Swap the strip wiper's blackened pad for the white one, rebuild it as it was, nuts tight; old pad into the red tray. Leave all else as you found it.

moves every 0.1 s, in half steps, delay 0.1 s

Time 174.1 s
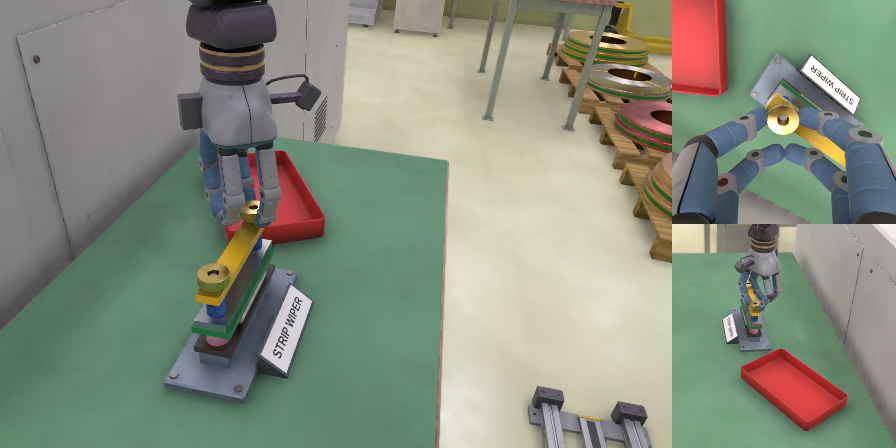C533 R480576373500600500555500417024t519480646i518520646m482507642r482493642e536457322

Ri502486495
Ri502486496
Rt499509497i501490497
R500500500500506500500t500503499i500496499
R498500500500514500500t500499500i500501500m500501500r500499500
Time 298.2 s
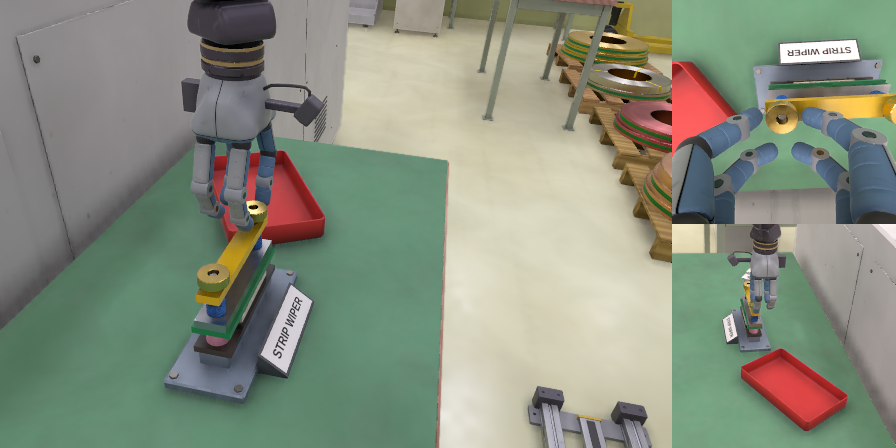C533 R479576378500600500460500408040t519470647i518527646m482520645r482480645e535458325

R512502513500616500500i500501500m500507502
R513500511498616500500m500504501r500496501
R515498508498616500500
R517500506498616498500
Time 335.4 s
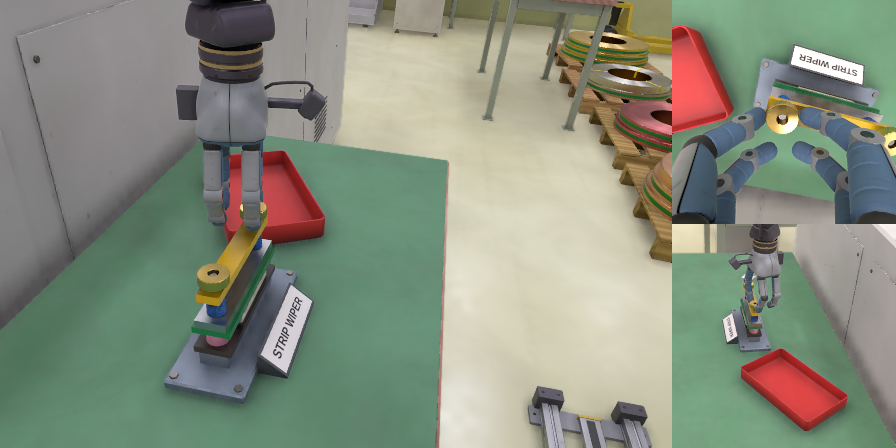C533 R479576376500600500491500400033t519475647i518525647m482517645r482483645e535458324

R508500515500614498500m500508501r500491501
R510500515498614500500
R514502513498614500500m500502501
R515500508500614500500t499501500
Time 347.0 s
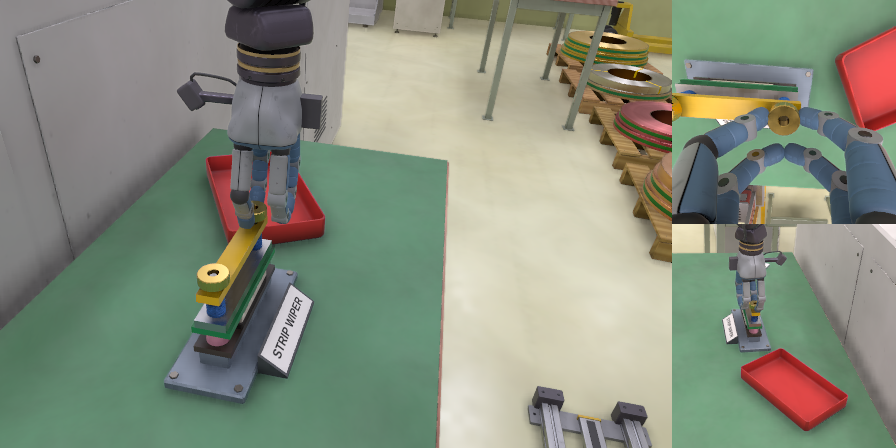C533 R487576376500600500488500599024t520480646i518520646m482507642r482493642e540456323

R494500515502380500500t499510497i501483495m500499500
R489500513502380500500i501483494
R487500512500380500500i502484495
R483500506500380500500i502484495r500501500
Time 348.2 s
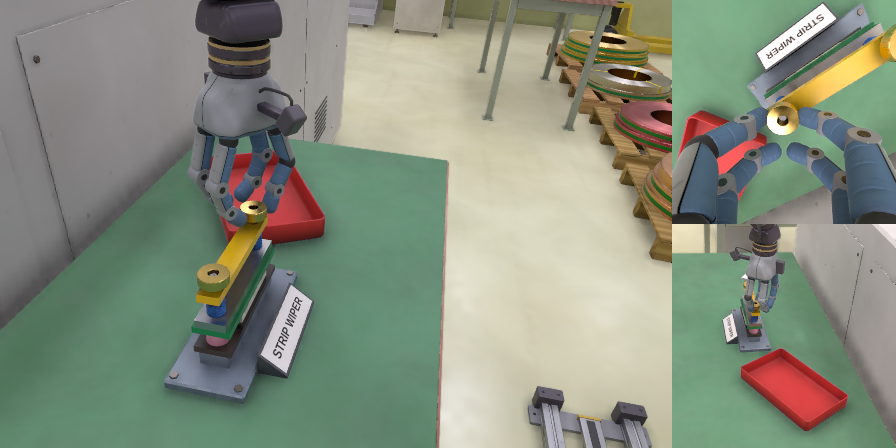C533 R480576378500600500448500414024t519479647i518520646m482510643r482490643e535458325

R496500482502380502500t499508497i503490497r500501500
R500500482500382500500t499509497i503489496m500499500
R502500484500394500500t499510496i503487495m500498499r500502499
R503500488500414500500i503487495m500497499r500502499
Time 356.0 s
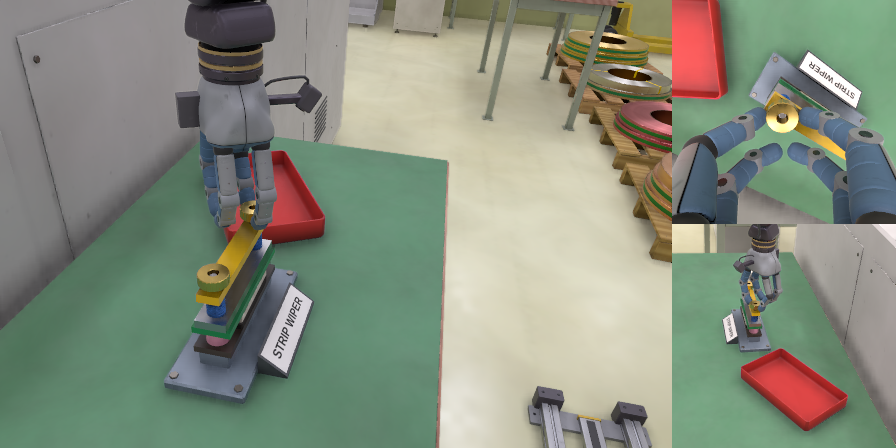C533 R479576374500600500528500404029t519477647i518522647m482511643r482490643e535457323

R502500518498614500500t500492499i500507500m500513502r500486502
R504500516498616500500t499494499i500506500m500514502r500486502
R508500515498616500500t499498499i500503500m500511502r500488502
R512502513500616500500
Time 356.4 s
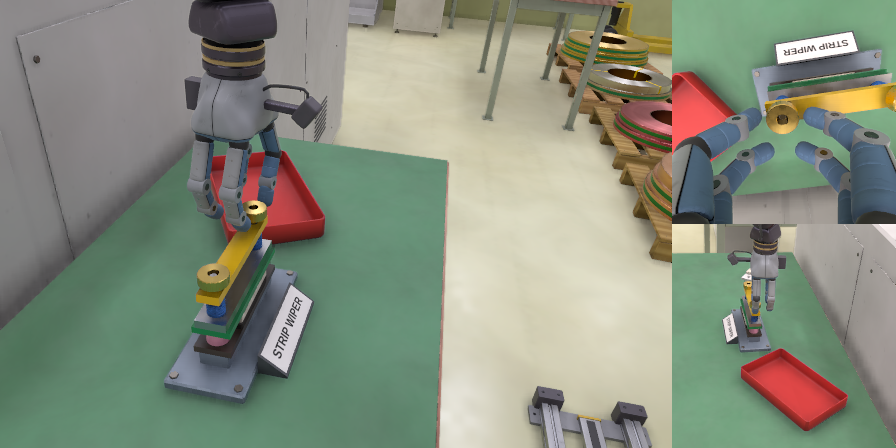C533 R479576378500600500460500408040t519471647i518527647m482521645r482480645e535458325

R514502513500616500500m500503501r500496501
R515500508498616498500
R517500506498616500500
R518500502500616500500m500501500
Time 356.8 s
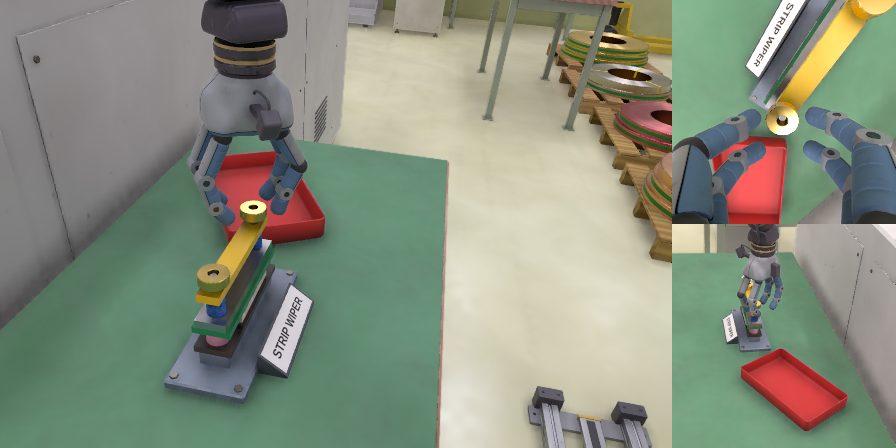C533 R482576380500600500403500476041t518471646i518528647m482527647r482473646e537458326

R518500498500616500500
R515500494498616500500
R515500492498616500500
R513500488498616500500
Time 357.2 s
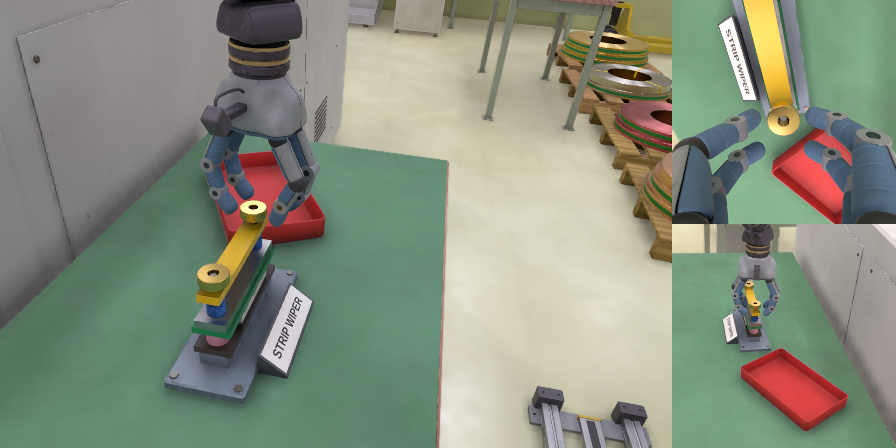C533 R486576379500600500416500554041t518471646i518528647m482528647r482473646e539457325

R511500487500616500500
R508500483500616498500
R504500483498616498500
R500500482498616500500
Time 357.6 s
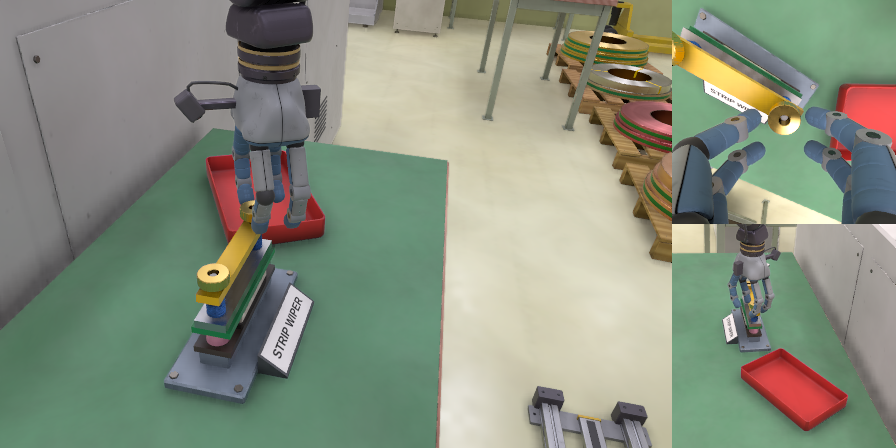C533 R488576377500600500481500598041t518471646i518528647m482528647r482473646e540455323

R498500482498616500500
R494500483500616500500
R490500487500616500500
R486500487500616500500
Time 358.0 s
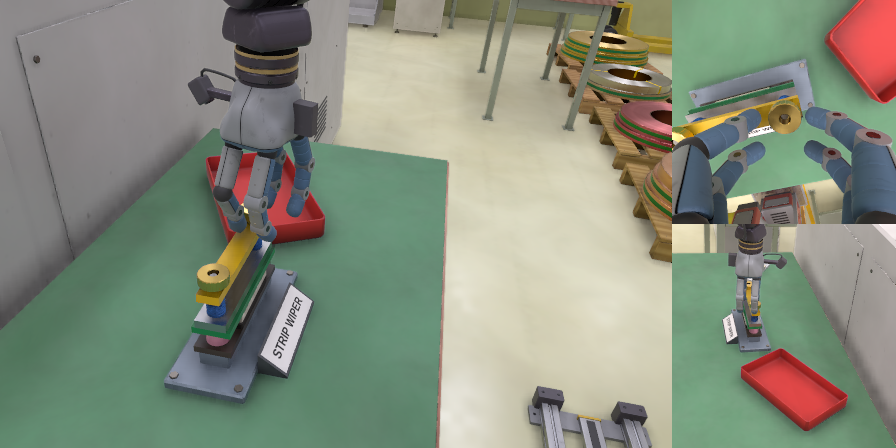C533 R487576373500600500558500581041t518471646i518528647m482528647r482473646e540455321

R485502490498616500500
R483502494498616500500
R482500498498616500500
R482498500500616500500
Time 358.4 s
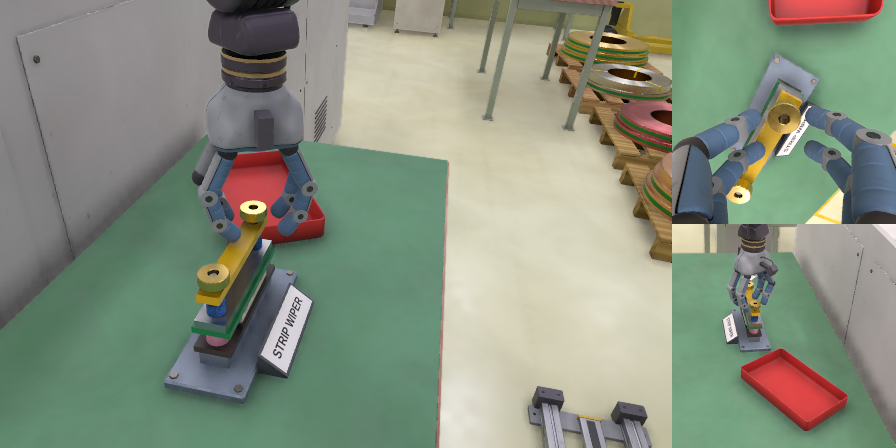C533 R484577371500600500597500523041t518471646i518528647m482528647r482473646e539455321

R484500502500616500500
R488500503498592500500
R492500503498548500500
R498500502
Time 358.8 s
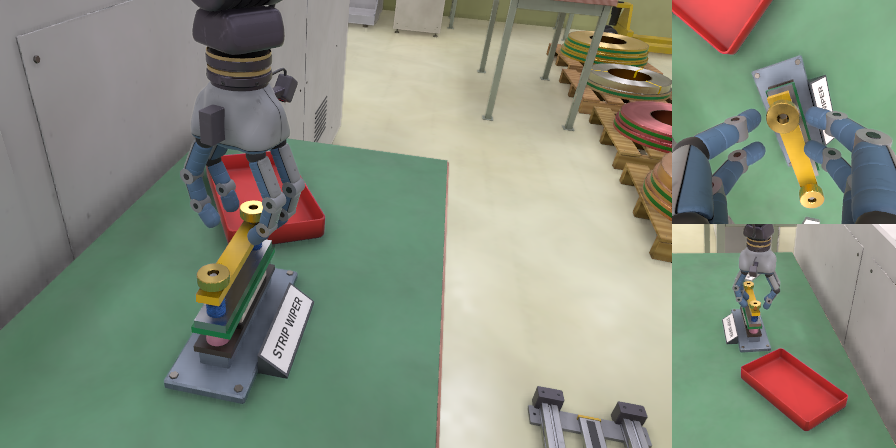C533 R481576372500600500586501450041t518471646i518528647m482528647r482473646e537456321

hold
hold
Rt500503500i500496500m500497500r500503500
Rt500506500i500495500m500495500r500506500
Rt500509500i500495500r500504500
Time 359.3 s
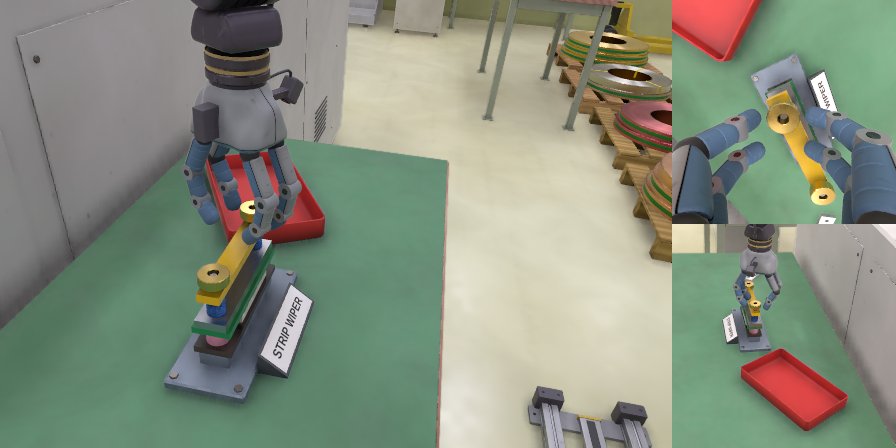C533 R481576372500600500583500445040t518472646i518528647m482528647r482473646e537456322

Rt500504500i500495500m500495500r500504500
Rt500504500i500495500m500495500r500504500
Rt500499500i500495500m500495500
Rt500501500i500498499m500499500r500501500
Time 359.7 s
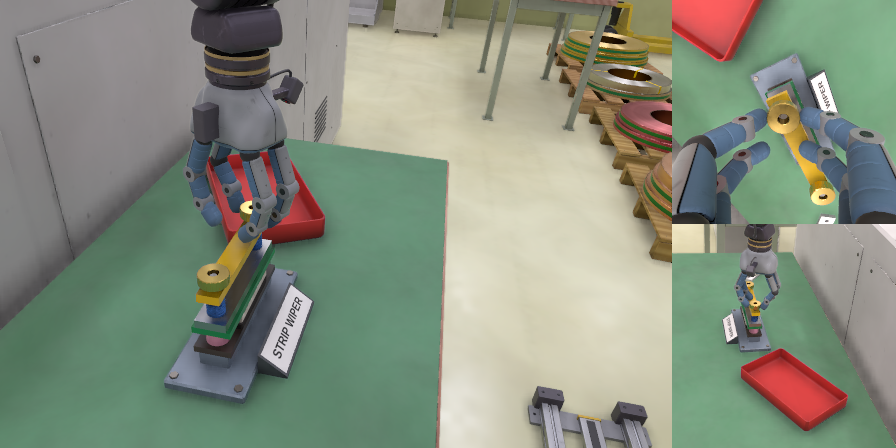C533 R481576372500600500583500445027t518478647i518522647m482521647r482479646e537456322

Rt500505498i500492497m500494498r500505498
Rt500511497i500486495m500489496r500511496
Rt500512496i500483494m500486494r500514495
R500500500500496500500
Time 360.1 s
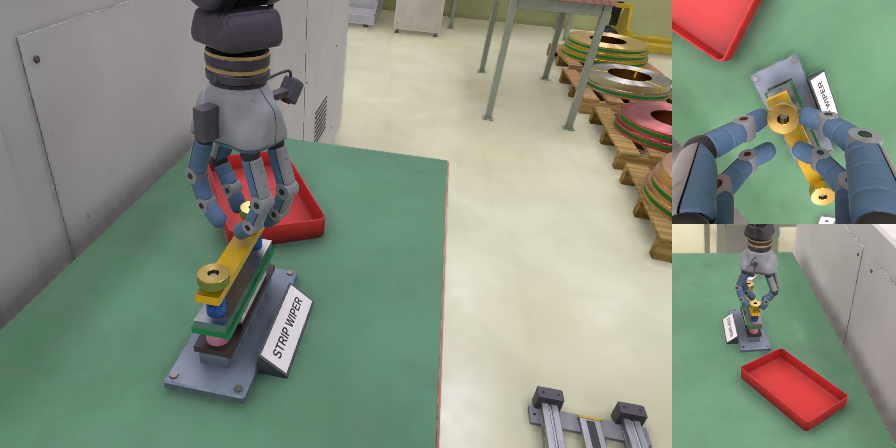C533 R481576372500600500583500445024t518480646i518520646m482511643r482489643e537456322

R502500498500486500500t500513496i500482494m500493498r500507498
R504500498500470500500
R508498497500450500500
R512500497502426500500
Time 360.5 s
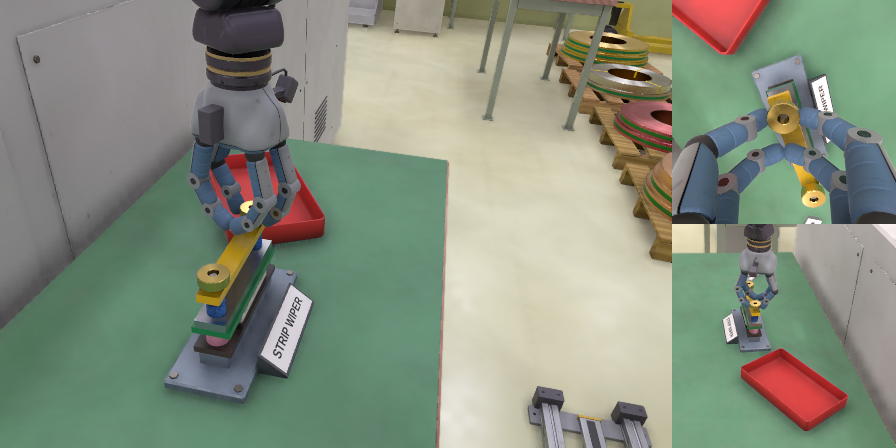C533 R481576372500600500590500457024t518480646i518520646m482506642r482493642e537456321

R516500498502402500500t500510497i500485495m500501500r500501500
R516500500502388500500t500509497i500487496m500502501r500498501
R517500504500382500500t500508497i500488496m500504501r500497501
R515498506500380500500t499507498i500490497m500504502r500496502
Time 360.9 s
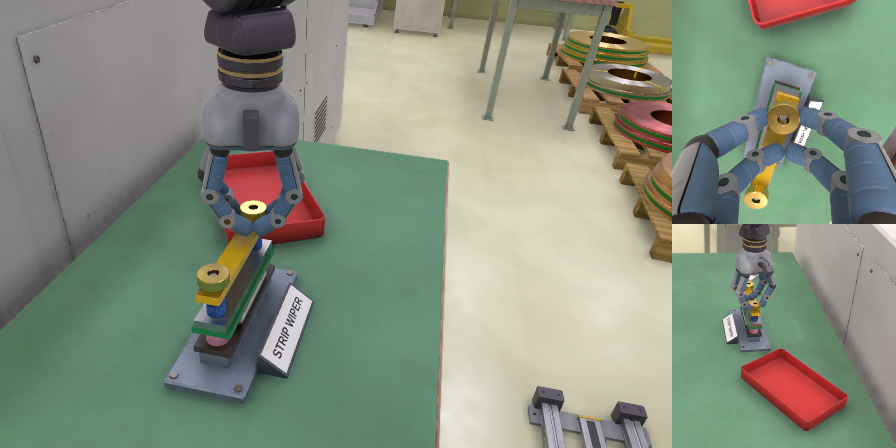C533 R485576371500600500594500534025t519480647i518521647m482508643r482491643e539455321

R514498513502380500500t499506498r500496501
R512500515502380502500t499507498m500501501r500498501
R510500515500382500500i501489497
R506500515500382500500i501488497
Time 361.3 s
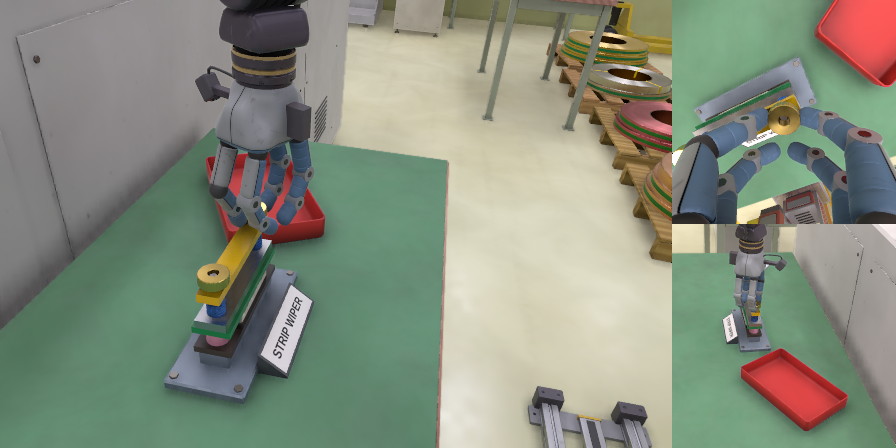C533 R488576374500600500538500592025t519480647i518521647m482511644r482488644e540455322

R500500518502382500500i501488496
R500500518502380500500
R498500516500380500500t500506498i501490497m500501500r500499500
R492500515500380500500i501491497m500502500
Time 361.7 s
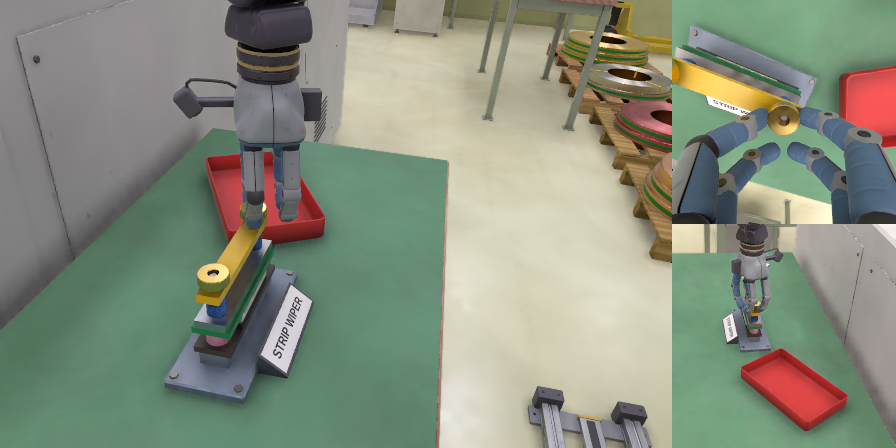C533 R488576377500600501468500595025t519480647i518521647m482510644r482488644e540455323

R489500513500382500500t499505498i501491497
R487500512502382500500i501491497r500499500
R483500508502382500500t499507497i501488496m500499499r500501499
R483498506502380502500t500510497i501485495m500495498r500505498
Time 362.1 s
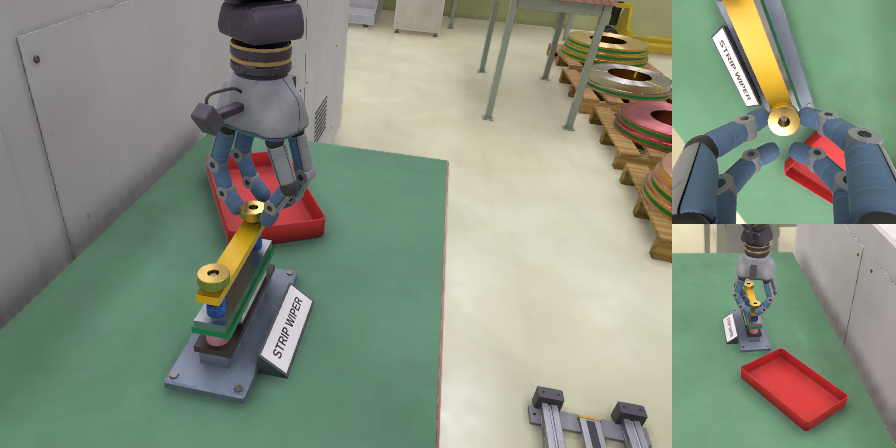C533 R485576380500600500405500531025t518480647i518521647m482512644r482487644e538457325

R482500500500380500500t500512496i501483494m500492497r500508497
R482498498500380500500i501483494
R481500496500382500500i502483494
R485500492502382502500t499511496i502485495m500499500r500501500
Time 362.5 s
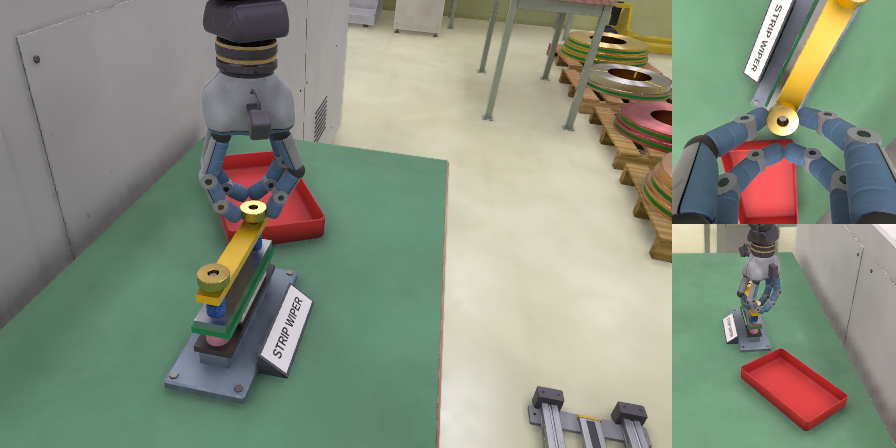C533 R481576379500600499413500451023t520480647i518519646m482506642r482493642e536458326

R485500490502382502500t499510497i502488496m500501501r500499501
R488500485502380500500t499509497i502489497m500503501r500497501
R492500485500380500500t499508497i502490497m500503501r500497501
R496500482500380500500t499507497i502491497m500504501r500496501
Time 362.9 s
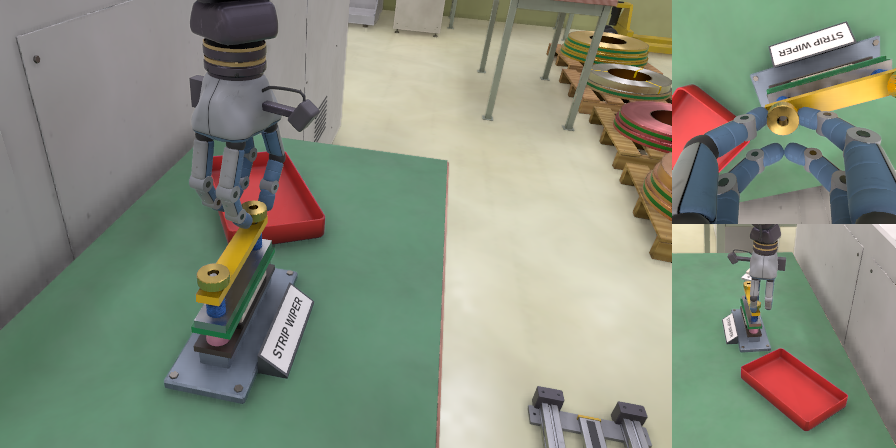C533 R479576377500600500478500403024t519479647i518520647m482509643r482491643e535458324

R502500482500382502500i503492497
R500500482502394502500t499508498i503490497m500501501r500499501
R505500487502416500500t499510497i503488496m500498499r500502499
R501500492500444500500t499512496i503485495m500495498r500505498
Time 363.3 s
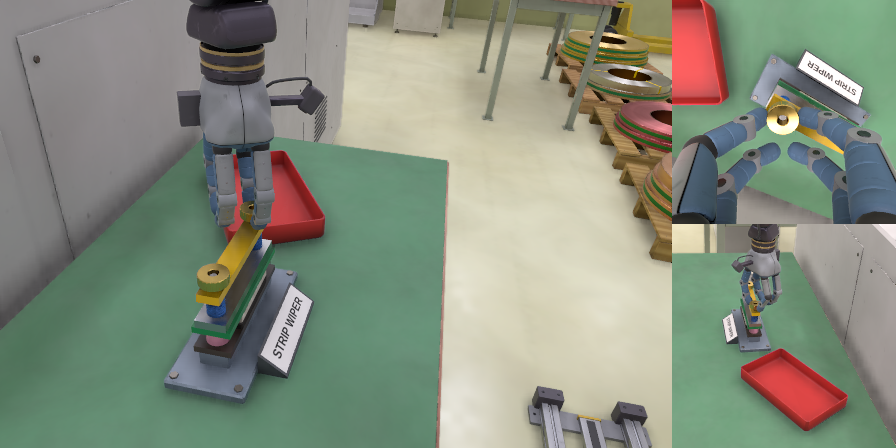C533 R480576374500600501548500412025t519479647i518520647m482511644r482489644e536457322

R502500496500474500500t499513495i503483494m500493497r500507497
R500498498500492500500i503484494m500496498r500504498
Rt499511496i503485495m500499500r500501500
R500500500t499510496i503487495m500501500r500499500
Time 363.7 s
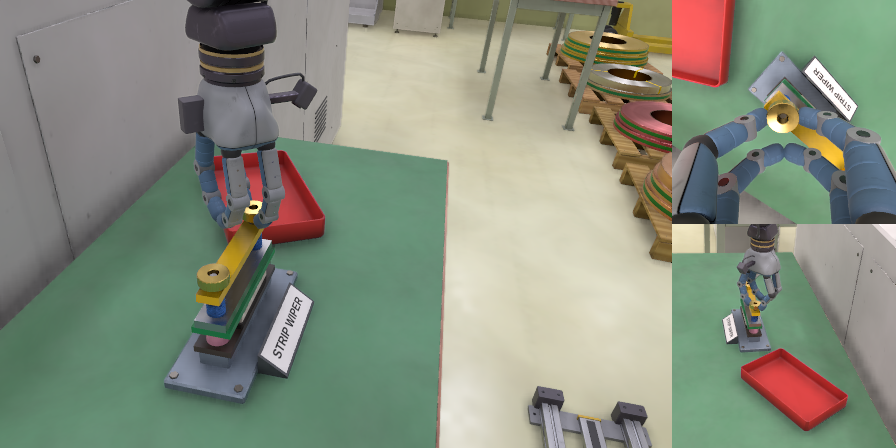C533 R480576373500600500558500419024t519480646i518520647m482507642r482493642e536457322

R500500500500504500500t500505498i502493498
R500500500500508500500t501500500i500499500m500499500r500501500
R498498502500520500500t500499500i500501500m500499500r500501500
R496498504500534500500m500501500r500499500
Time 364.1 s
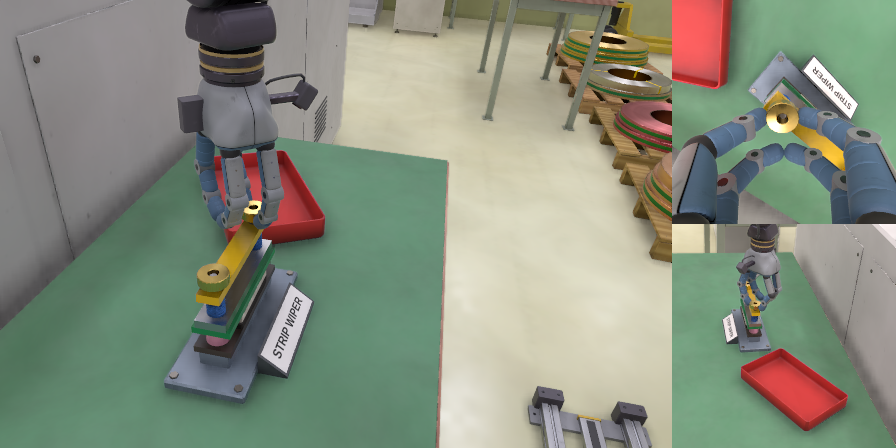C533 R479576373500600500552500415027t519478647i518520647m482507642r482492642e536457322

R497500508500560500500i500501500
R498500514498588500500t500499500i500501500m500502500r500498500
R500500516498606500500t500496500i500505500m500506501r500494501
R502502518498614500500t500492500i500507500m500515503r500486503
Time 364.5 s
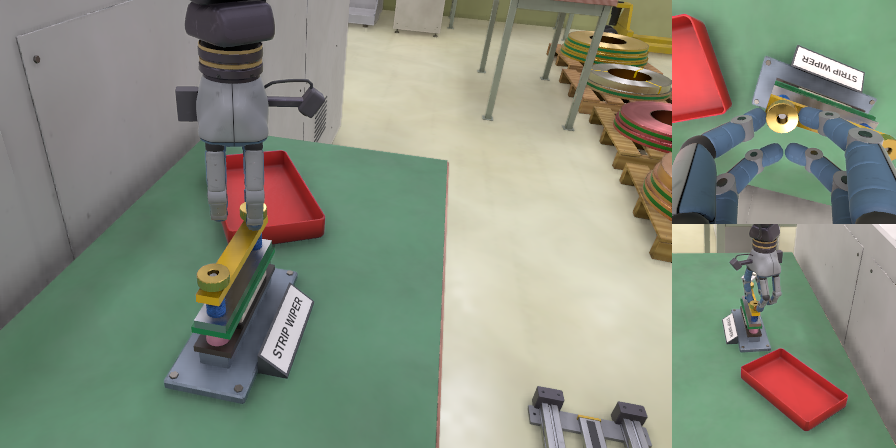C533 R479576376500600500500500400030t519476647i518522647m482509642r482490642e535458324

R504502516500616500500t500494500m500516504r500485504
R508502517500616498500t500498500m500514503r500487503
R512500513500614498500r500492502
R514500513498614500500m500504501
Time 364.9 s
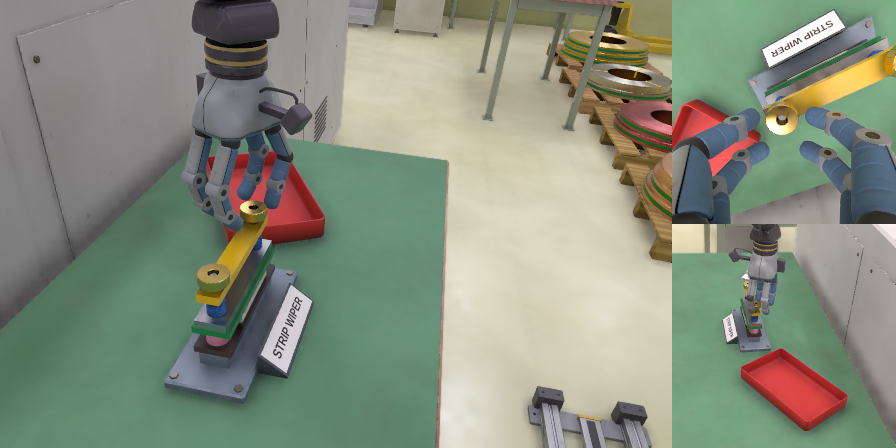C533 R480576379500600500435500424041t518471647i518528647m482524646r482476646e535458325

R515498508498616500500t500501500
R517500506500616500500r500498500
R516500500500616500500m500501500
R518500498500616500500r500499500
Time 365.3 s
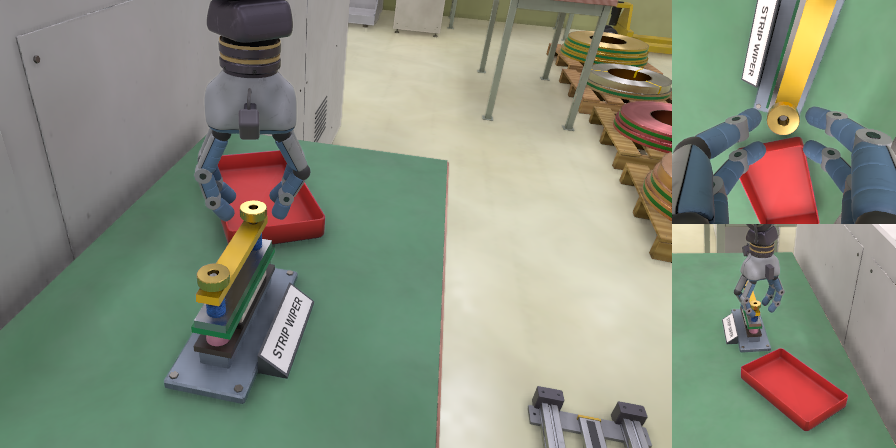C533 R484576380500600500400500505041t518472647i518528647m482527647r482472647e537458325

R516500496498616500500
R515500492498614500500
R513500488498614500500
R511500487500616500500
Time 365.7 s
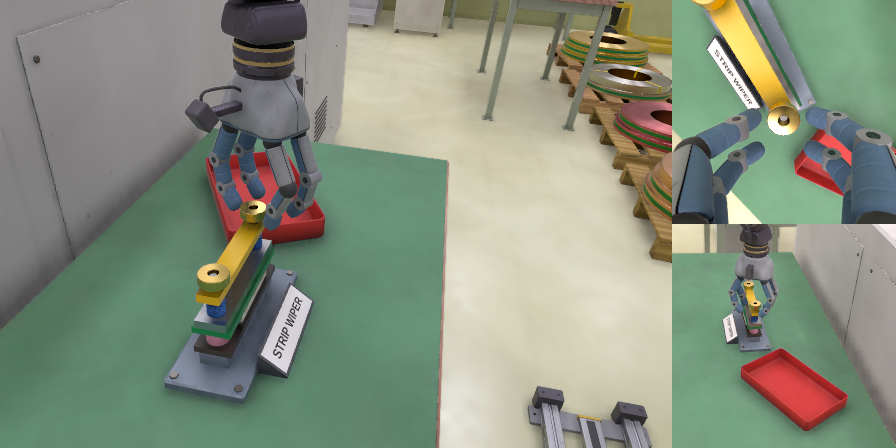C533 R487576379500600500435500576041t518472647i518528647m482528647r482472647e539456324

R507502487500592498500
R503500492500548500500
R502500498500514500500
hold
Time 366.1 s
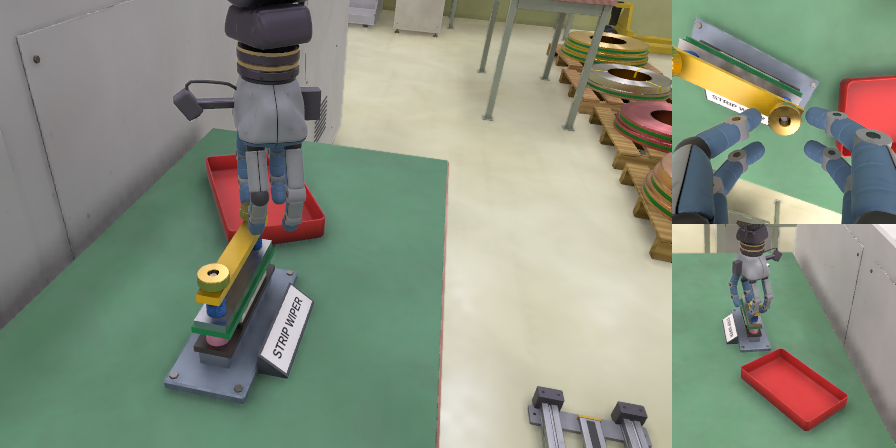C533 R488576377500600500471499596041t518472647i518528647m482528647r482472647e540455323

hold
Rt500504500i500496500m500496500r500504500
Rt500506500i500494500m500495500r500505500
Rm500495500r500505500
Rt500506500i500494500m500495500r500505500
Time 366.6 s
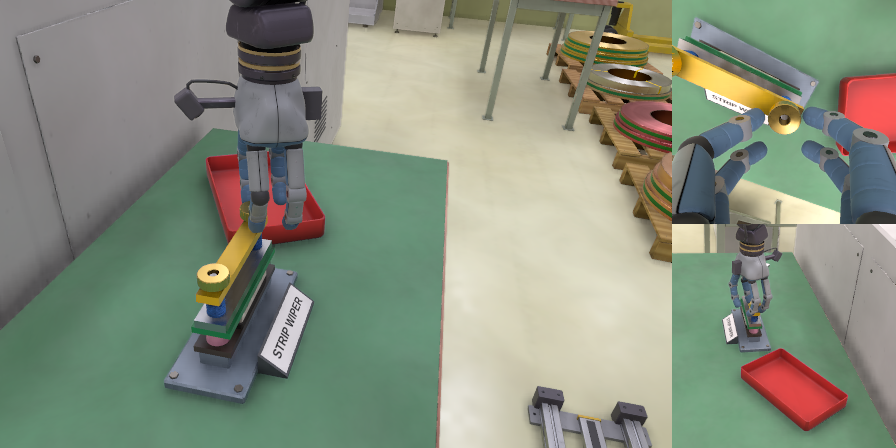C533 R488576377500600500471500596031t518477647i518524647m482524647r482476647e540455323

Rt500505500i500494500m500495500r500505500
Rt500501499i500497499m500499499r500501499
Rt500505498i500491497m500494498r500506498
Rt500509496i500485494m500489495r500512495
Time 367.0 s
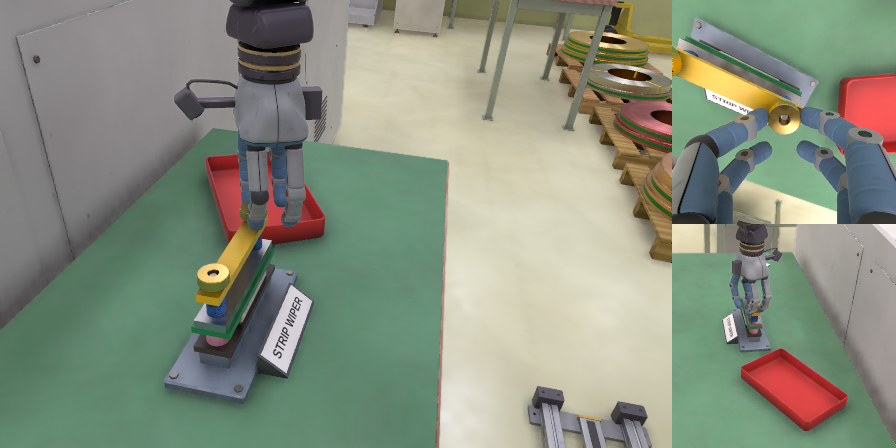C533 R488576377500600500471500596027t519479646i518522647m482520646r482480646e540455323

Rt500512496i500482493m500486495r500515495
Rt500511496r500511496
R498498500500494500500t500512496i500482494m500493498r500506498
R498498502500486500500
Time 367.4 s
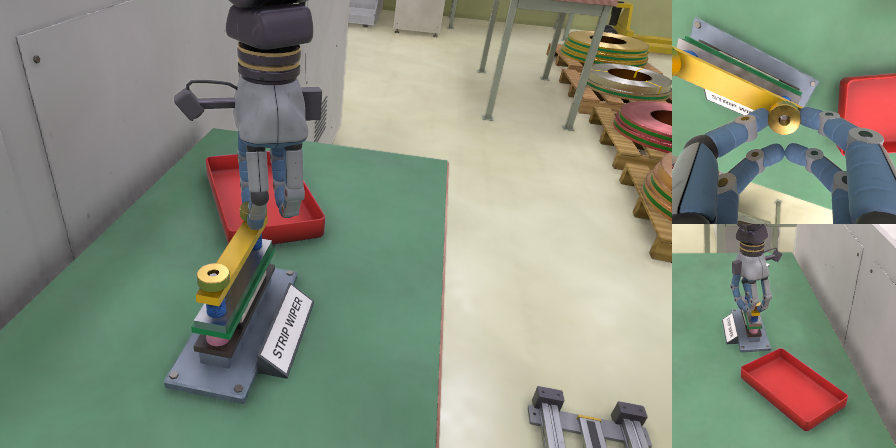C533 R488576377500600500470500595024t519481646i518521646m482507641r482493641e540456323

R498500504500468500500m500498500
R497498506500450500500
R493498509500428500500
R491500511500410500500
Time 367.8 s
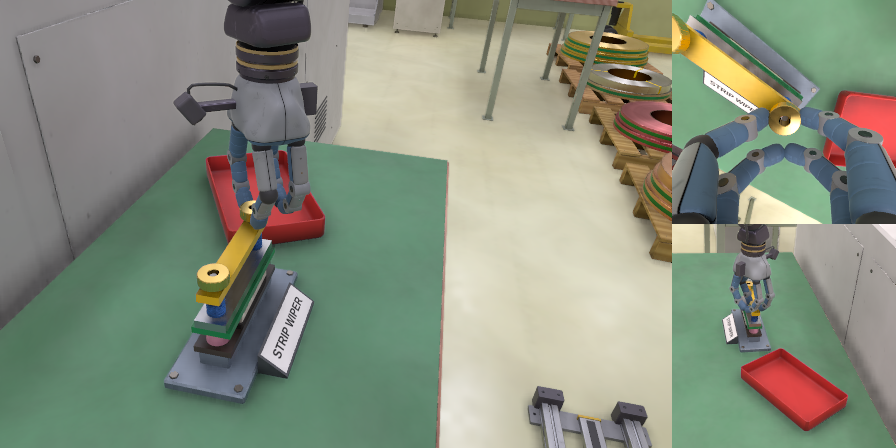C533 R487576378500600500441500581024t519481646i518521646m482507642r482493641e539456324

R489500511500400500500t499511496i500484494r500501500
R487500510500396502500t499510497i500484495m500499500r500500501
R487498508502394502500i500486495m500501500
R487498506502394500500t499509497r500499501
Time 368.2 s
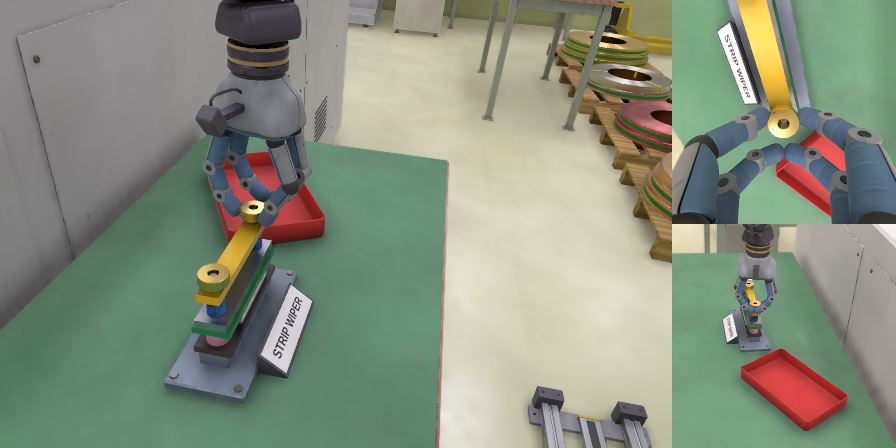C533 R484576380500600500403500522024t519480646i518520646m482507642r482492642e538457325

R484500502502396500500t499509497i501488496m500502501r500499500
R484500502502396500500t499507498i501490497m500503502r500497501
R484500498502394502500
R485500492500394500500i501490497
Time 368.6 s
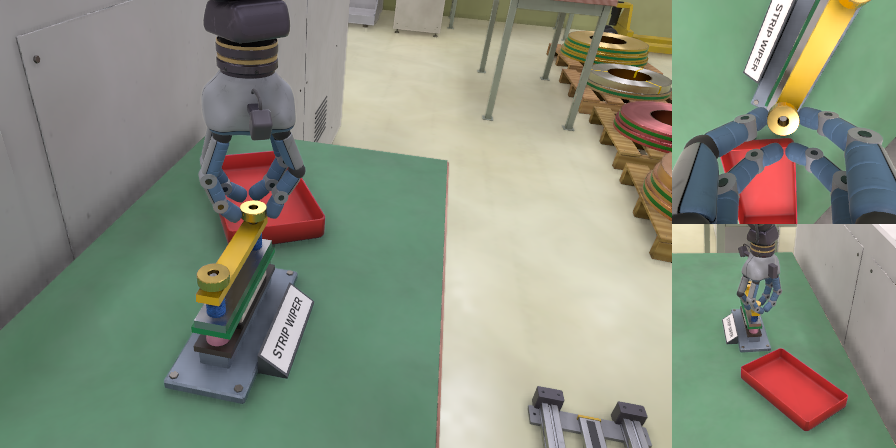C533 R481576379500600500412500452024t519480647i518520646m482510644r482490643e536458325

R487500491500396500500i501491497m500502500r500498500
R488500487500396500500t499507497i501492497r500498500
R490498487502394502500i501492498
R492500485502394502500t499509497i501490497m500499500r500501500
